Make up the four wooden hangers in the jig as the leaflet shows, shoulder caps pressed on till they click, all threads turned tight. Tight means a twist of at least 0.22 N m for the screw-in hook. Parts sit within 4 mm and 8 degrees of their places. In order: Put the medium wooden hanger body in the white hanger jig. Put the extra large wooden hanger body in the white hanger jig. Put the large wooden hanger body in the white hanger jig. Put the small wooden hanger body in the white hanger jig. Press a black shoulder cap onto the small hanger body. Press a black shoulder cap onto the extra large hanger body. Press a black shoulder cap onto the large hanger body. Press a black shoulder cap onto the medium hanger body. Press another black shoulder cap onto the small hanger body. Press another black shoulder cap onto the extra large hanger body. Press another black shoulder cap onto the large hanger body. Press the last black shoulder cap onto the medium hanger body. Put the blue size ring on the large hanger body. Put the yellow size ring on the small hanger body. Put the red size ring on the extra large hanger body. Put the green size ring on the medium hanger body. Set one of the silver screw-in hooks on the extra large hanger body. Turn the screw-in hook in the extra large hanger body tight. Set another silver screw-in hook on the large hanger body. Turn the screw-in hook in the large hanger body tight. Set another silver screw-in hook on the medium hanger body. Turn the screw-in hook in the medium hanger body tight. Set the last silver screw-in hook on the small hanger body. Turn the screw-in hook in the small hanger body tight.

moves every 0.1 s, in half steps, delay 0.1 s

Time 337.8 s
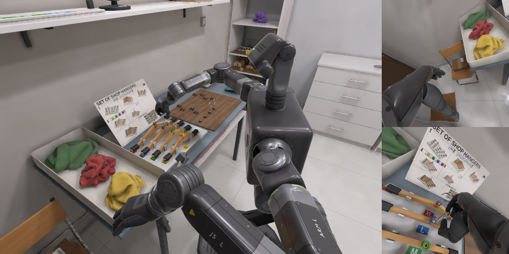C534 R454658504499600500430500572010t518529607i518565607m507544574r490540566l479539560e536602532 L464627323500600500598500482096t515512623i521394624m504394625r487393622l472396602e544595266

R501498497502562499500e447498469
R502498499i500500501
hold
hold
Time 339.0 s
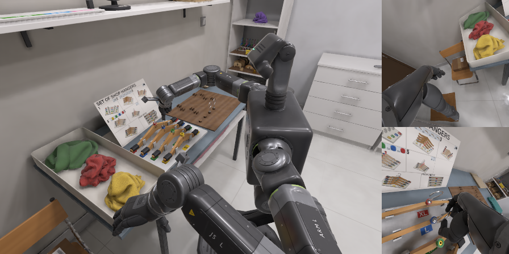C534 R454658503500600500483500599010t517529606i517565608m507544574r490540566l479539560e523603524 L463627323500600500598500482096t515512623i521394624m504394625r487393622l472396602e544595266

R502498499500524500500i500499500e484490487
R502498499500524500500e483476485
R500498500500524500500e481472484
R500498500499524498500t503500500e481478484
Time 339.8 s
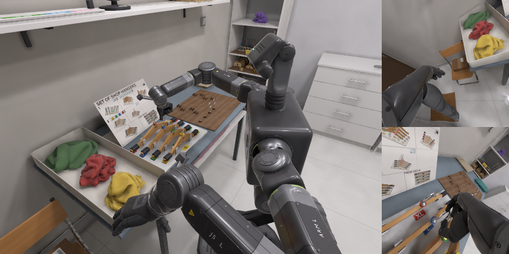C534 R454658503500600500517500599010t516529606i518565608m507544574r490540566l479539560e516597518 L463627323500600500598500482096t515512623i521394624m504394625r487393622l472396602e544595266

R500498500500514500500e490490490
hold
Rt505501500
hold
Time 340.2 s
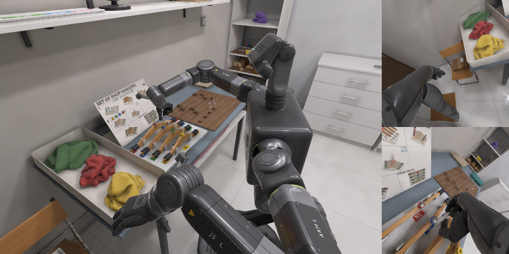C534 R454658503500600500526500597010t516529607i518564608m507544574r490540566l479539560e514594516 L463627323500600500598500482096t515512623i521394624m504394625r487393622l472396602e544595266

hold
R501500502500458500500
R501496502500418500500t506501499i500499499e550484541
R501474502500422500500
R501454502500450500500t500500499
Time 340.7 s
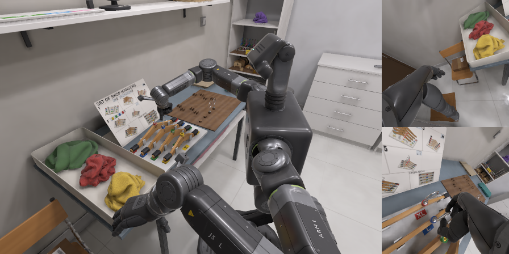C534 R454658503500600500497500600009t520530607i518564608m507544574r490540566l479539560e519593520 L463628323500600500598500482096t515512623i521394624m504394625r487393622l472396602e544595266

R501464502500474500500t497499500i500501500
Rt496499501
Ri500501501
hold
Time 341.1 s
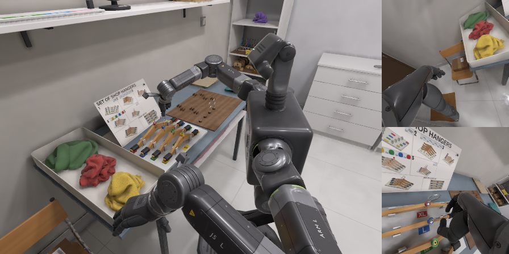C534 R454652503500600500473500596010t519529606i518564607m507544574r490540566l479539560e525590524 L464627323500600500598500482096t515512623i521394624m504394625r487393622l472396602e544595266

R501498502t499500500
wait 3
R499498503
hold
R500498500
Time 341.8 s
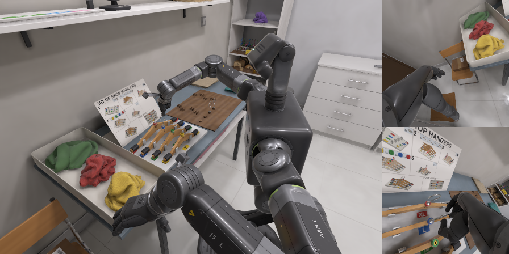C534 R454652503500600500473500596010t517529607i518565608m507544574r490540566l479539560e525590524 L463627323500600500598500482096t515512623i521394624m504394625r487393622l472396602e544595266

hold
hold
R501480502t500502499i500498499
R507464507t500504498i500496498m500500499r500500499l500500498
R529476531499494503500t500501499i500499499m500500501r501500500l500500499
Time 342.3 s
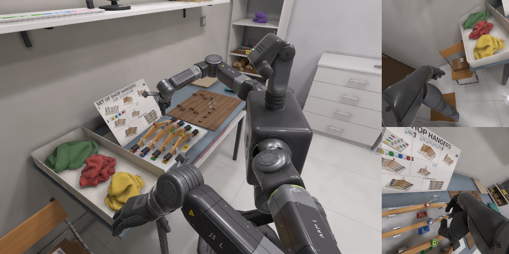C534 R454649503500600500473500596009t517530606i518564608m507544574r490540566l479539560e525589524 L463627323500600500598500482096t515512623i521394624m504394625r487393622l472396602e544595266

R554504557499486506500t500503499i500497499m500500499r500500499l500500499e582508548
R571520575499482506500t501504499i501496499m500500497r500500497l500500497
R575520580497480507500t501505499l501500497
R575522580496480505500t500498501i500502501m500500502r500500502l500500502
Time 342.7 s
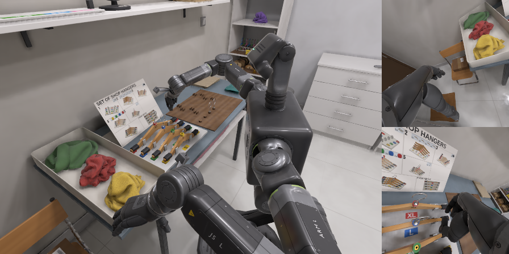C534 R467651517496600499462500593001t518535604i519559606m507544571r490540563l479539556e546592535 L464627324500600500598500482096t515512623i521394624m504394625r487393622l472396602e544595266

R572520576496480505500m500500502r500500502l500500502
R572520576498480504500m500500503r500500502
R572520576499482506500t500498501r500500501l500500501
R573522578497482507500
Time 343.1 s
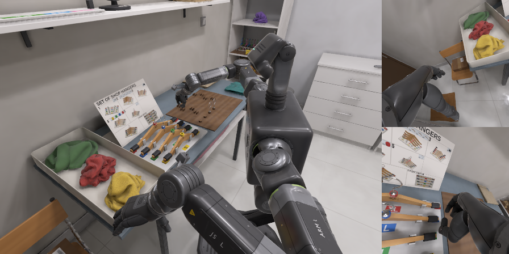C534 R480655531494600496451500587006t518532606i518562607m507544574r490540565l478539559e567599539 L464627324500600500598500482096t515512623i521394624m504394625r487393622l472396602e544595266

R572522579496480505500
R572522579496480505500e611544474
R571520578496482505500e600544469
R572522579496482505500
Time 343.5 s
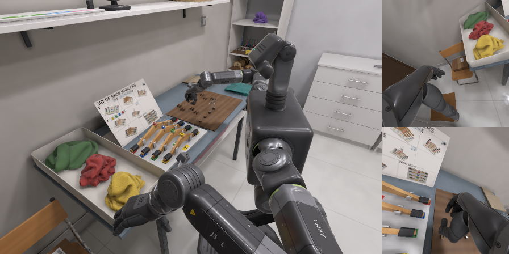C534 R495659547490599492439500579007t518531606i518562607m507544574r490540566l478539559e592608536 L464627324500600500598500482096t515512623i521394624m504394625r487393622l472396602e544595266

R571522578496480505500
R571522578498480504500
R571520578498480504500e547522473
R571520578495480503500e536518478
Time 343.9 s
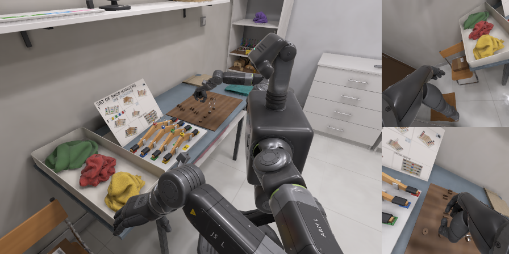C534 R511664564488599488429500570007t518531606i518562607m507544574r490540566l478539559e608614530 L464627324500600500598500482096t515512623i521394624m504394625r487393622l472396602e544595266

R568522577495480503500e520516486
R562520569497482502500e509516492
R553514558498484504500
R540510543499488503500
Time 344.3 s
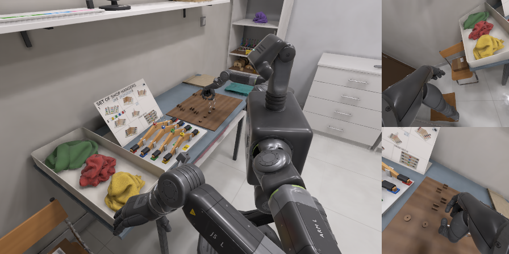C534 R524668579487598483420500560007t518531606i518562607m507544574r490540566l478539559e612618527 L464627324500600500598500482096t515512623i521394624m504394625r487393622l472396602e544595266

R529510531500492500500
R513504515
hold
hold
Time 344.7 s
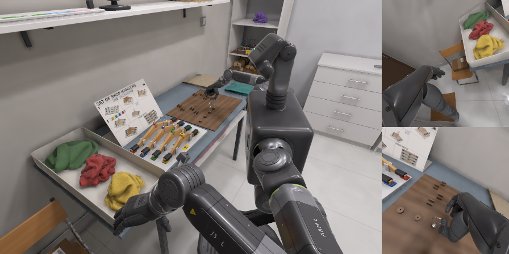C534 R530670584487597482417499556007t518531606i518562607m507544574r490540566l478539559e612620527 L464627324500600500598500482096t515512623i521394624m504394625r487393622l472396602e544595266

hold
hold
R496498498
hold
R496498498
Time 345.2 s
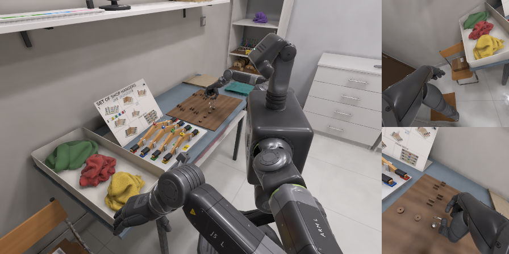C534 R530670584487597482417500556007t518531606i518562607m507544574r490540566l478539559e612619527 L464627324500600500598500482096t515512623i521394624m504394625r487393622l472396602e544595266

R496500498
hold
hold
R497520499
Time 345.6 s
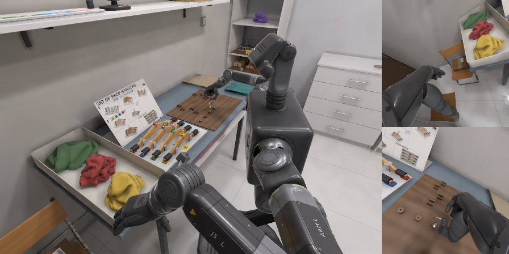C534 R529670584487597482417500556007t518531606i518562607m507544574r490540566l478539559e612619527 L464627324500600500598500482096t515512623i521394624m504394625r487393622l472396602e544595266

R498538501t500503500i500498500
R498536501t500505500i500496501
R498520501i500496501
Ri500495500
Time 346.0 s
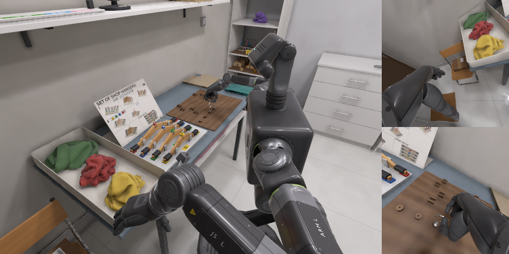C534 R529676584487597482417500556002t518535606i518560608m507544574r490540566l478539559e611620527 L464627324500600500598500482096t515512623i521394624m504394625r487393622l472396602e544595266

Ri501495500
Rt500501500i501495500
Rt500502500i501495500
Rt500503500
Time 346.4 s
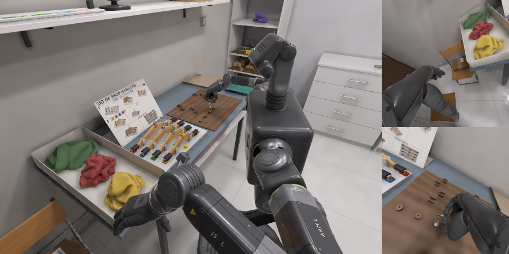C534 R529677584487597482417500556000t518537606i519554608m507544574r490540566l478539559e611620527 L464627324500600500598500482096t515512623i521394624m504394625r487393622l472396602e544595266

Rt500503500
Rt500500499i500499499
Rt500502498i500496497m500500499r500500499l501500499
Rt501504497i501495496m500500497r500500497l501500497
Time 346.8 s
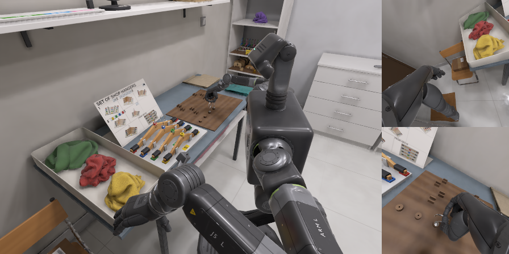C534 R529677584487597482417500556000t518538606i519552608m507544574r490540566l478539559e611620527 L464627324500600500598500482096t515512623i521394624m504394625r487393622l472396602e544595266

R496488498i501495497
R496470498m500500497r500500497l501500497
R484460480499494498500t500504498m500500497r500500497l501500498
R465466449499488498500m500500497r500500497l500500498e503500498
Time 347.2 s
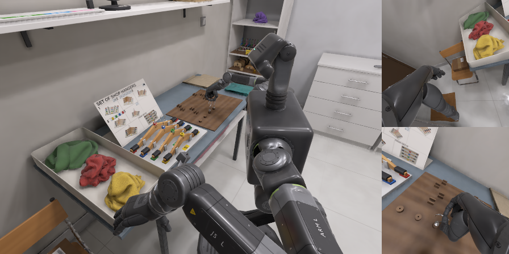C534 R529673584487597482417500556000t518538606i519552608m507544571r490540562l479539556e611620527 L464627324500600500598500482096t515512623i521394624m504394625r487393622l472396602e544595266

R446472425500482500500m500500497r500500497l500500498
R439474416500480500500
R437474412500478500500m500500497r500501497l500501498
R436474411498478501500
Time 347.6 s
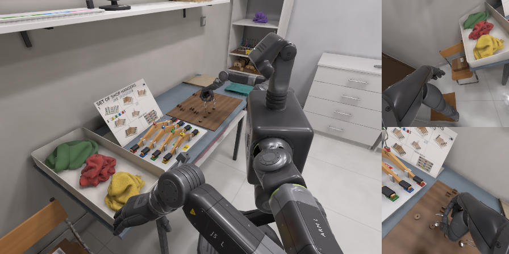C534 R518668568490598480410500544000t518538606i519552608m507544567r491540559l479539554e611618527 L464627324500600500598500482096t515512623i521394624m504394625r487393622l472396602e544595266

R438476414498480501500m500500497l500501498e477494513
R438476414500480500500m500500497r499501499l500501499e476492514
R437474412500478500500e466488518
R437474412497478499500
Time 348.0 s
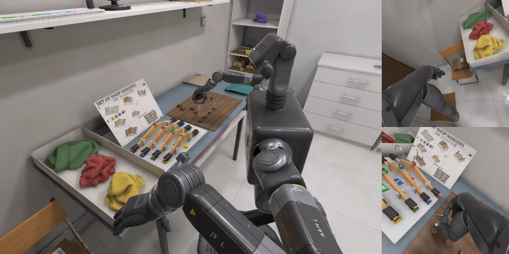C534 R504662548494598479404500528000t518538606i519552608m507544563r490541557l478541552e605615531 L464627324500600500598500482096t515512623i521394624m504394625r487393622l472396602e544595266

R437474412497478499500m500501499r500501499l500501499
R437476412500480500500
R437474412500480500500
R437474412500478500500
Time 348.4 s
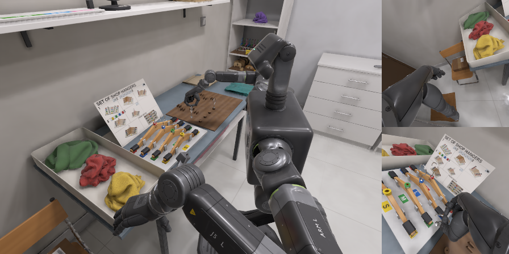C534 R493657532497597478401500515000t518538606i519552608m507545562r490542556l478542551e598611534 L464627324500600500598500482096t515512623i521394624m504394625r487393622l472396602e544595266

R437476412498478501500
R437476412498480501500
R437474412500480500500
R437474412500480500500
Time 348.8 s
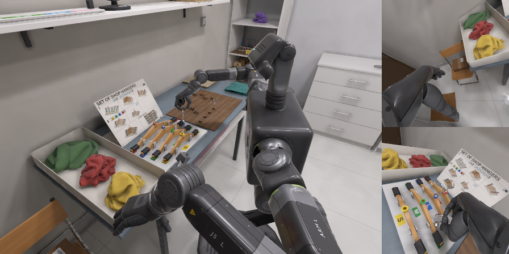C534 R480652513500597477400500500000t518538606i519552608m507545562r490542556l478542551e583605538 L464627324500600500598500482096t515512623i521394624m504394625r487393622l472396602e544595266

R440476417500480500500e416460502 Le498500501
R447478427498482501500
R460486445498486501500
R478502464500490500500
